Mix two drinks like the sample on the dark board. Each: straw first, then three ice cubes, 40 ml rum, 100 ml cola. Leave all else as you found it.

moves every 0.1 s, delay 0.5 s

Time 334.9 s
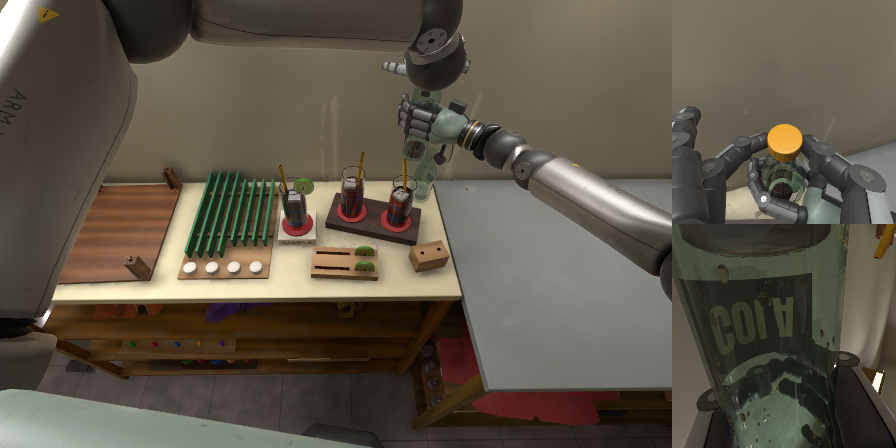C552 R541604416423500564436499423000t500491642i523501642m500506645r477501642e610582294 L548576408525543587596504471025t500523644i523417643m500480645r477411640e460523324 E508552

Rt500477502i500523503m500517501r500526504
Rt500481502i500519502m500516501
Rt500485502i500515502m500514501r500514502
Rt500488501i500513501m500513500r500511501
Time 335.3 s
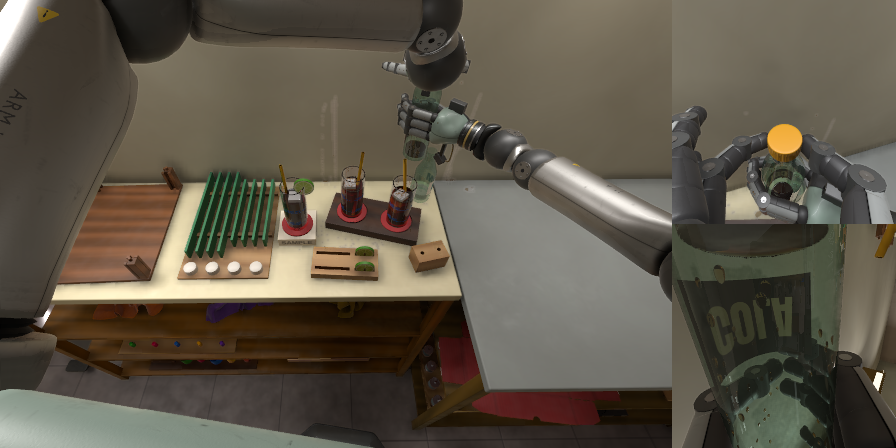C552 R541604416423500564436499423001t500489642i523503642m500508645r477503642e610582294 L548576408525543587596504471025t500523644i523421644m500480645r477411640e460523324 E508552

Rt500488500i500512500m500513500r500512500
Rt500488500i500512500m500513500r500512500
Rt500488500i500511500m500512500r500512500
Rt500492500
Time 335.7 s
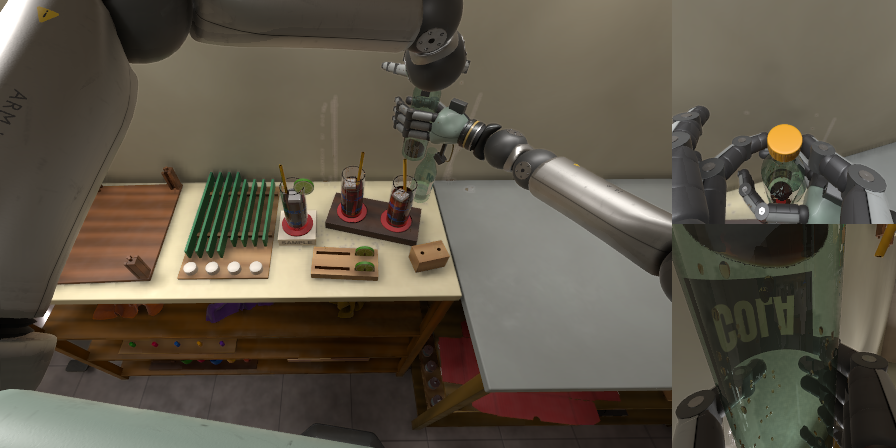C552 R541604416423500564436499423040t500469644i523527646m500526646r477528646e610582294 L548576408525543587596504471025t500523644i523422645m500480645r477411640e460523324 E508552

Rt500496500
Rt500499500i500502500
hold
hold
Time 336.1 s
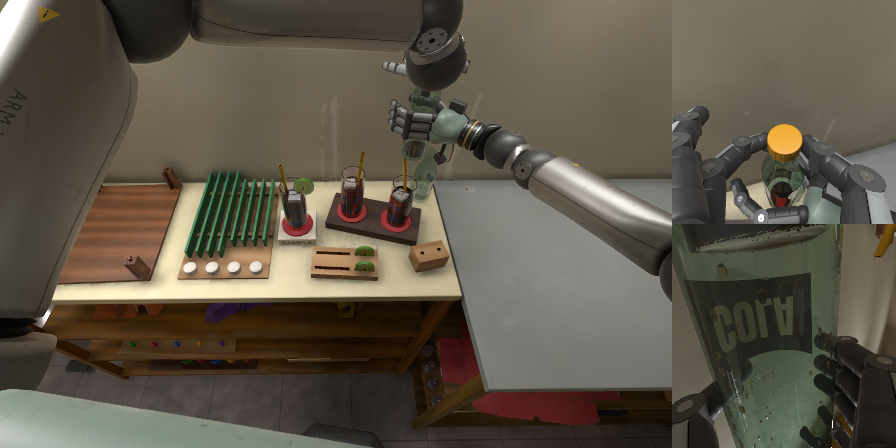C552 R541604416423500564436499423067t500456645i523541646m500541647r477541647e610582294 L548576408525543587596504471025t500523644i523422645m500480645r477411640e460523324 E508552

hold
hold
hold
R498498498
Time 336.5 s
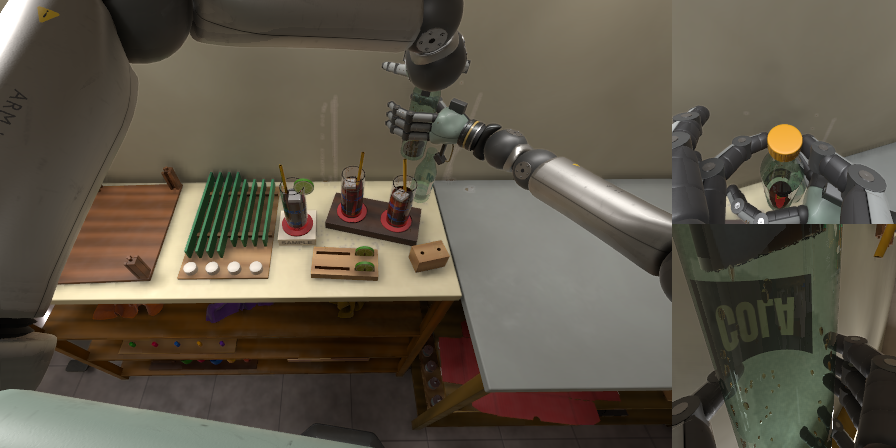C552 R541604416423500564436499423078t500451645i523546647m500547647r477547647e610582294 L548576408525543587596504471025t500523644i523422645m500480645r477411640e460523324 E508552

R497498498
hold
R498498498
hold
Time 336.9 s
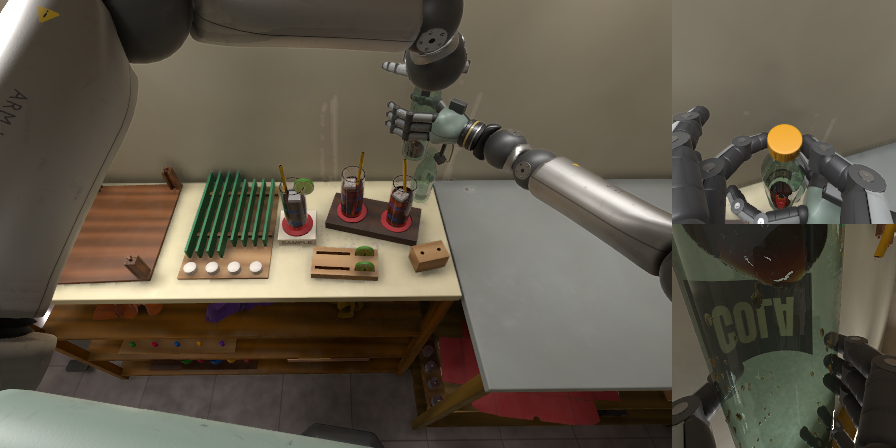C552 R541604416423500564436499423078t500451645i523546647m500547647r477547647e610582294 L548576408525543587596504471025t500523644i523422645m500480645r477411640e460523324 E508552

hold
R507498492
R515498484
R526498476
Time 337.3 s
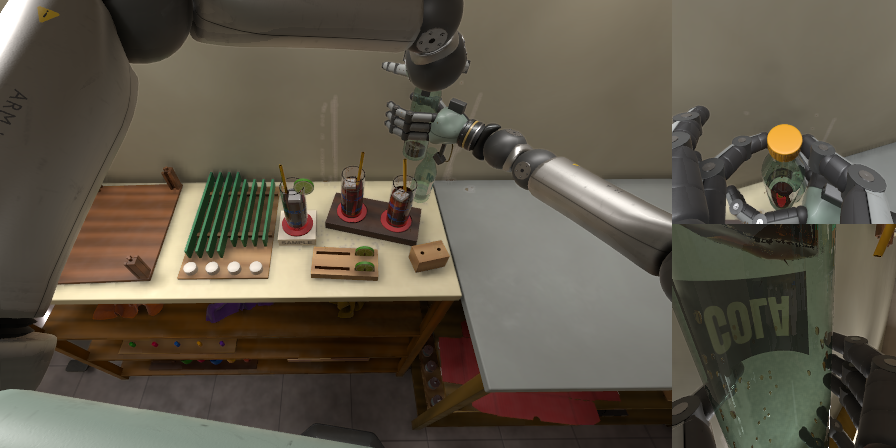C552 R540604416423500564436499423078t500451645i523546647m500547647r477547647e610582294 L548576408525543587596504471025t500523644i523422645m500480645r477411640e460523324 E508552

R532497470500500500500
R534497468
R532497469
R525497476
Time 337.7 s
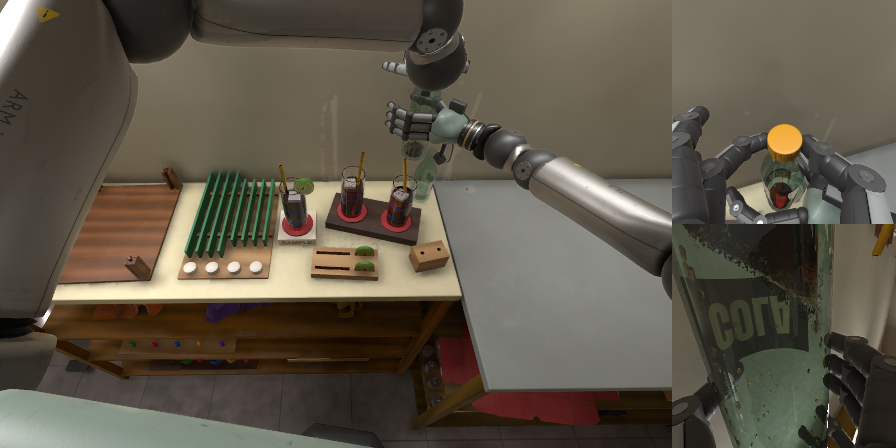C552 R543604414423500564436499423078t500451645i523546647m500547647r477547647e614582290 L548576408525543587596504471025t500523644i523422645m500480645r477411640e460523324 E508552

R517498483
R507498491
hold
hold
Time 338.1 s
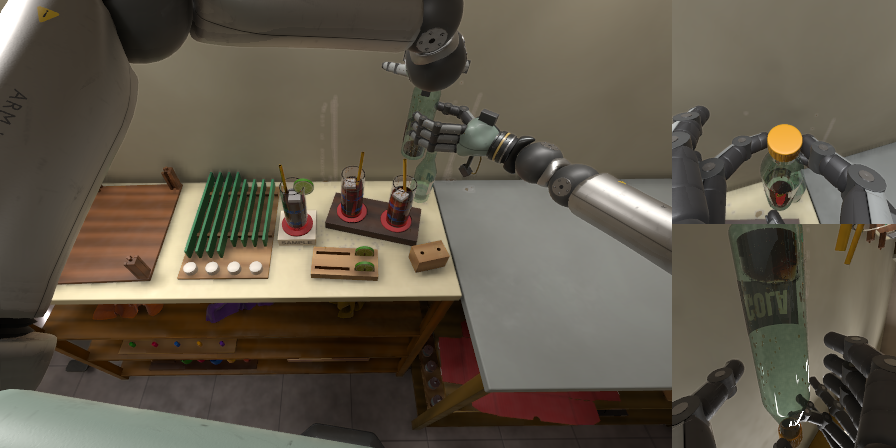C552 R556603402424500565435499424078t500451645i523546647m500547647r477547647e627580278 L548576408525543587596504471025t500523644i523422645m500480645r477411640e459523324 E508552

R499499498
hold
hold
hold
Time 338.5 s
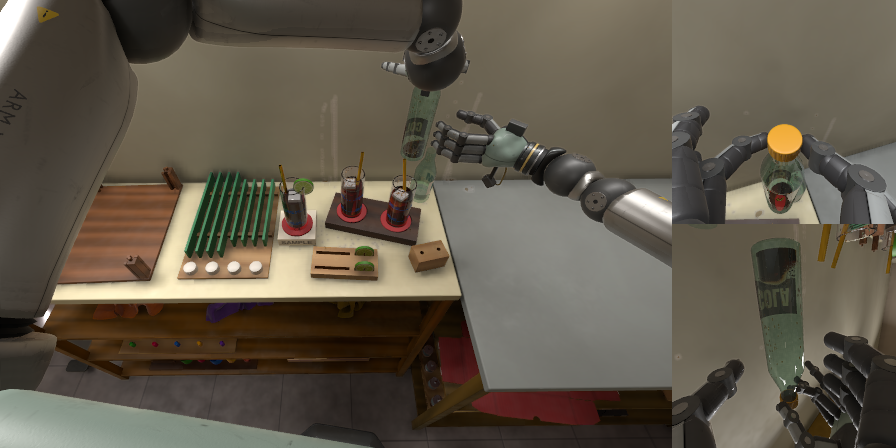C552 R563602396423500564436499423078t500451645i523546647m500547647r477547647e630579274 L547576408525543587596504471025t500523644i523422645m500480645r477411640e459523324 E508552

hold
hold
hold
hold
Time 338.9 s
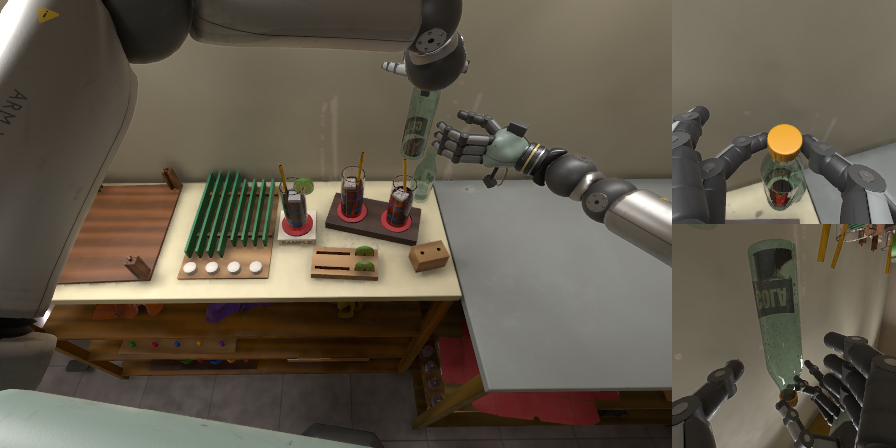C552 R563603396423500564436499423078t500451645i523546647m500547647r477547647e630579274 L547576408525543587596504471025t500523644i523422645m500480645r477411640e459523324 E508552

hold
hold
hold
hold
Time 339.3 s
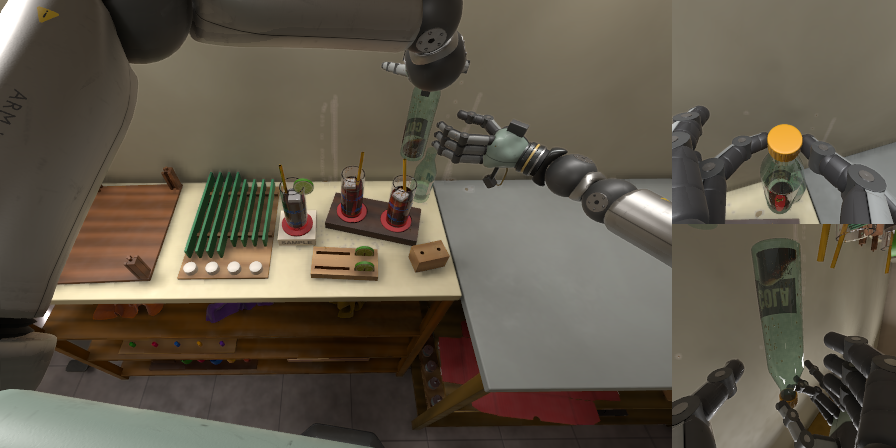C552 R563603396423500564436499423078t500451645i523546647m500547647r477547647e630579274 L547576408525543587596504471025t500523644i523422645m500480645r477411640e459523324 E508552

hold
hold
hold
hold
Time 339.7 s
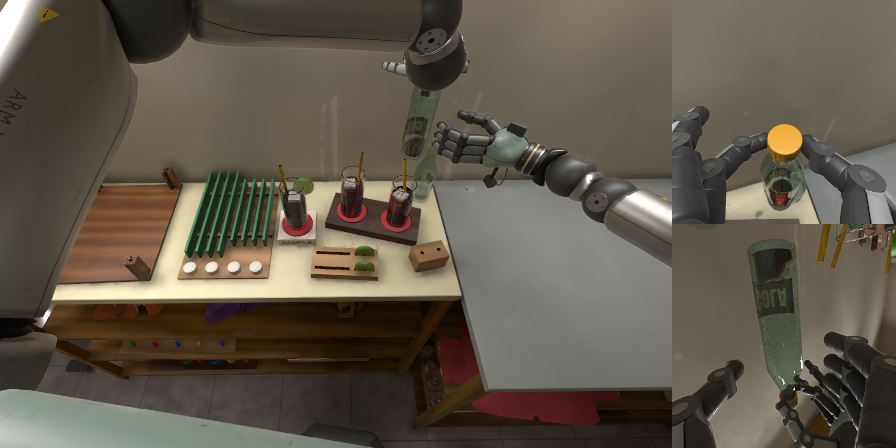C552 R563603396423500564436499423078t500451645i523546647m500547647r477547647e630579274 L547576408525543587596504471025t500523644i523422645m500480645r477411640e459523324 E508552

hold
hold
hold
hold
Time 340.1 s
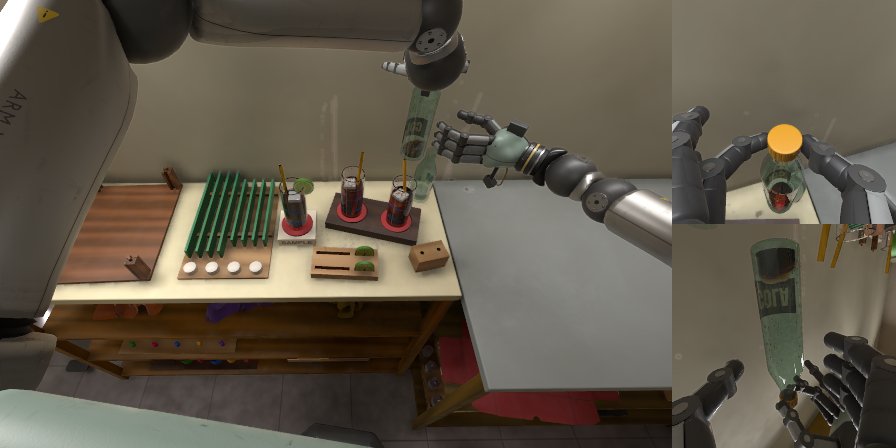C552 R563603396423500564436499423078t500451645i523546647m500547647r477547647e630579274 L547576408525543587596504471025t500523644i523422645m500480645r477411640e459523324 E508552

hold
hold
hold
hold
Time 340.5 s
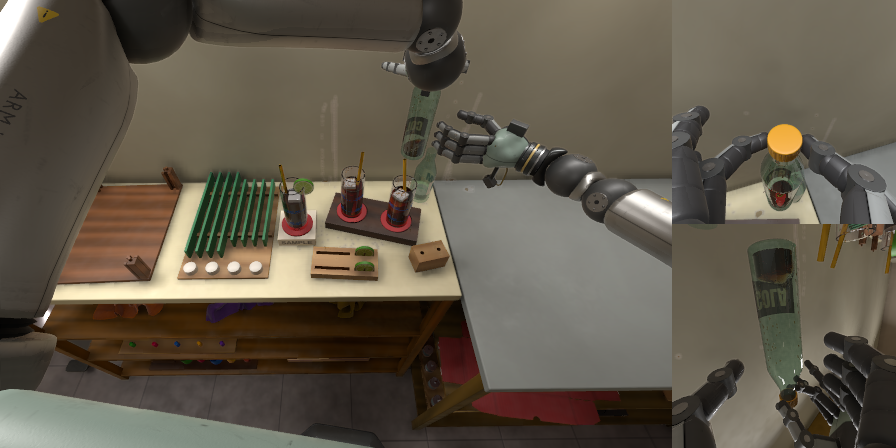C552 R563603396423500564436499423078t500451645i523546647m500547647r477547647e630579274 L547576408525543587596504471025t500523644i523422645m500480645r477411640e459523324 E508552

hold
hold
hold
hold
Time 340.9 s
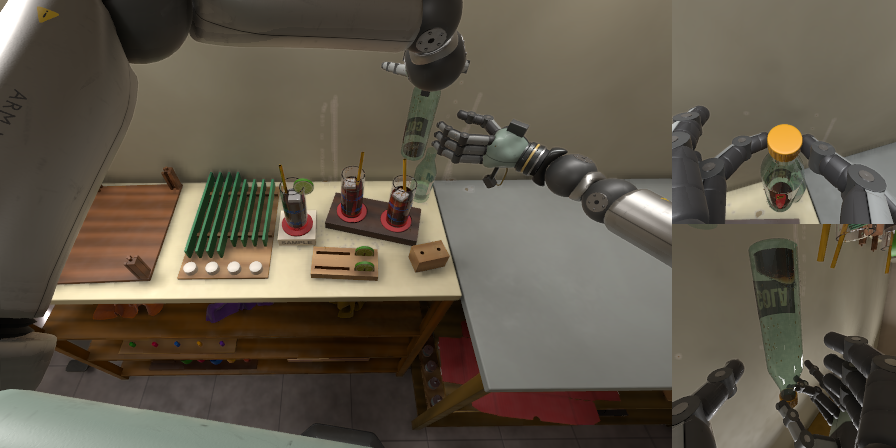C552 R563603396423500564436499423078t500451645i523546647m500547647r477547647e630579274 L547576408525543587596504471025t500523644i523422645m500480645r477411640e459523324 E508552

hold
hold
hold
hold
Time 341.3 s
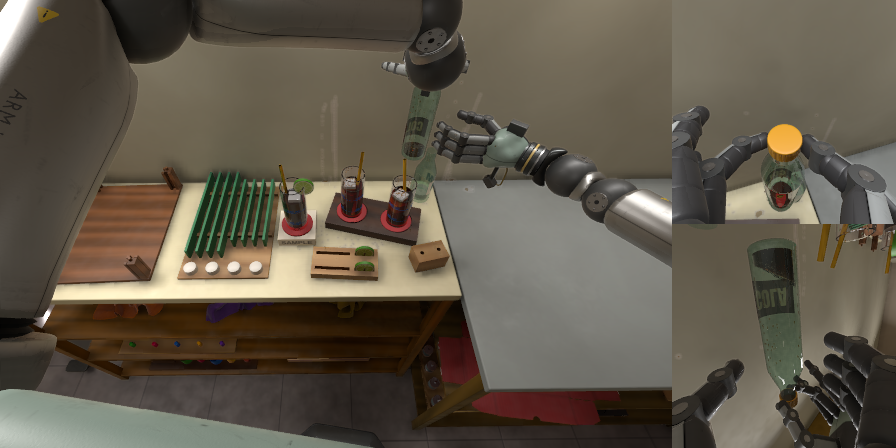C552 R563603396423500564436499423078t500451645i523546647m500547647r477547647e630579274 L547576408525543587596504471025t500523644i523422645m500480645r477411640e459523324 E508552

hold
hold
hold
hold
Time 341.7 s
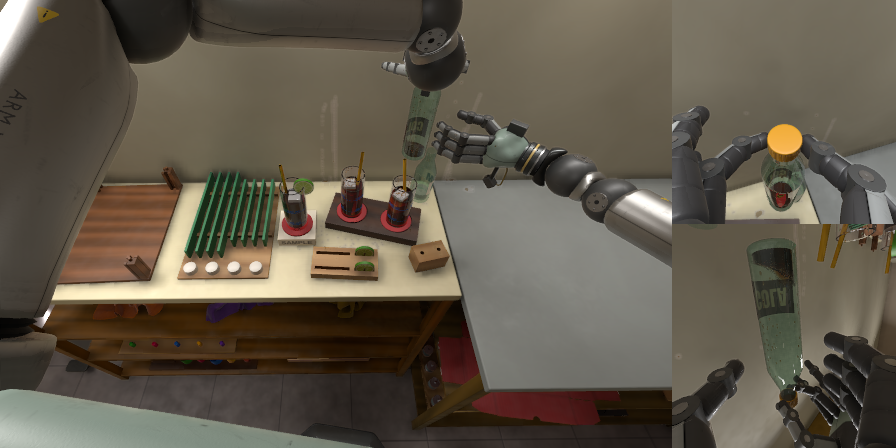C552 R563603396423500564436499423078t500451645i523546647m500547647r477547647e630579274 L547576408525543587596504471025t500523644i523422645m500480645r477411640e459523324 E508552

hold
hold
hold
hold
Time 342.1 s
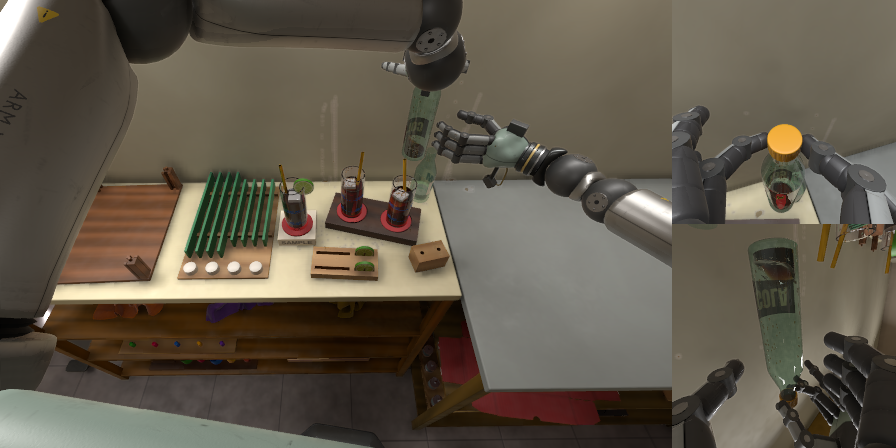C552 R563603396423500564436499423078t500451645i523546647m500547647r477547647e630579274 L547576408525543587596504471025t500523644i523422645m500480645r477411640e459523324 E508552

hold
hold
hold
hold
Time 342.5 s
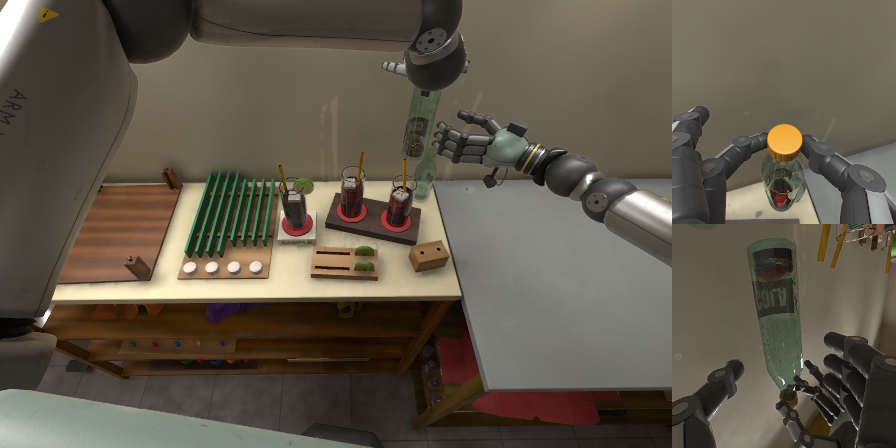C552 R563603396423500564436499423078t500451645i523546647m500547647r477547647e630579274 L547576408525543587596504471025t500523644i523422645m500480645r477411640e459523324 E508552

hold
hold
hold
hold
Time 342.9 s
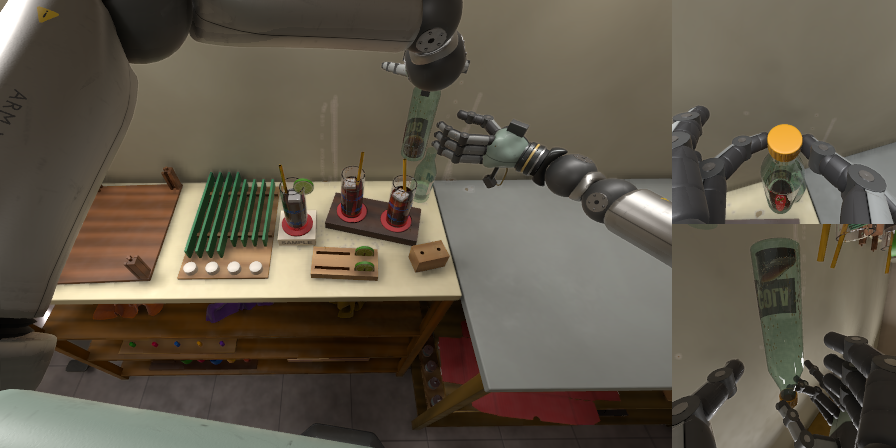C552 R563603396423500564436499423078t500451645i523546647m500547647r477547647e630579274 L547576408525543587596504471025t500523644i523422645m500480645r477411640e459523324 E508552

hold
hold
hold
hold
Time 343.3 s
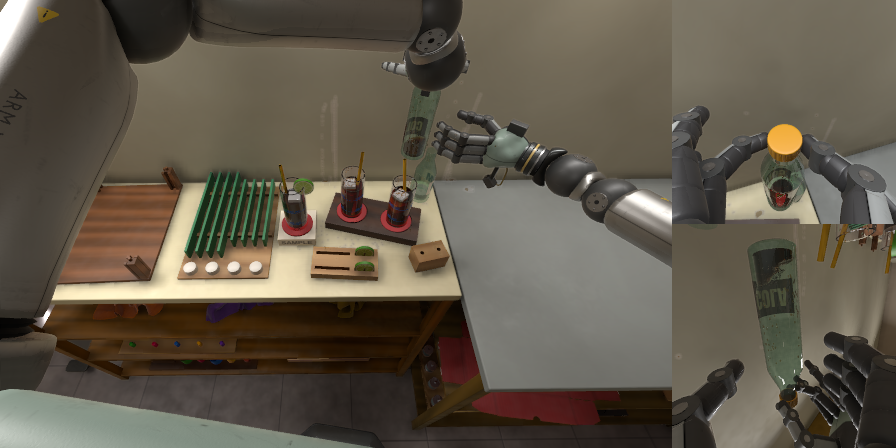C552 R563603396423500564436499423078t500451645i523546647m500547647r477547647e630579274 L547576408525543587596504471025t500523644i523422645m500480645r477411640e459523324 E508552

hold
hold
hold
hold
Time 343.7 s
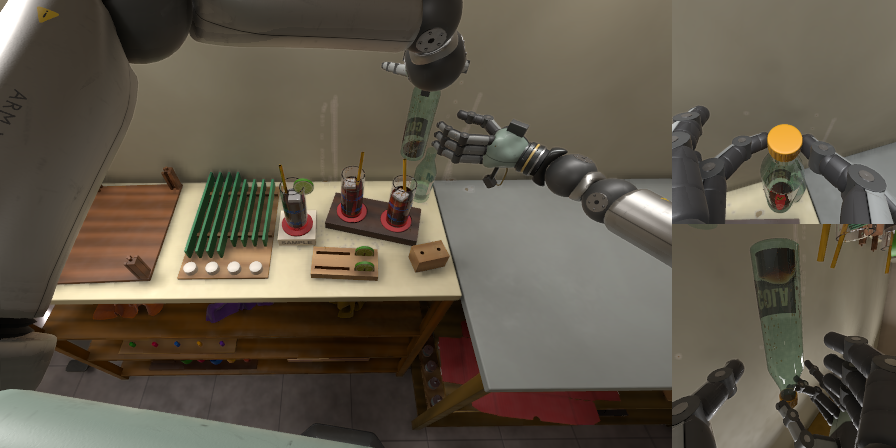C552 R563603396423500564436499423078t500451645i523546647m500547647r477547647e630579274 L547576408525543587596504471025t500523644i523422645m500480645r477411640e459523324 E508552

hold
hold
hold
hold
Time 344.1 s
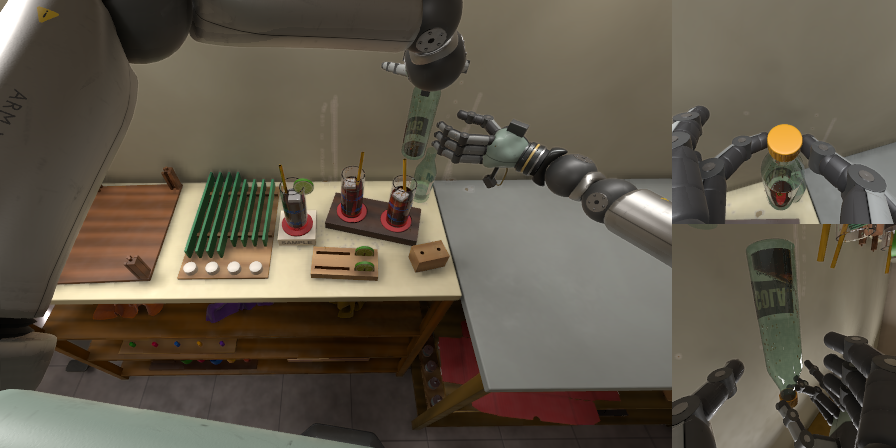C552 R563603396423500564436499423078t500451645i523546647m500547647r477547647e630579274 L547576408525543587596504471025t500523644i523422645m500480645r477411640e459523324 E508552

L495506504
L491514509501499500500
L489520512
L488523513
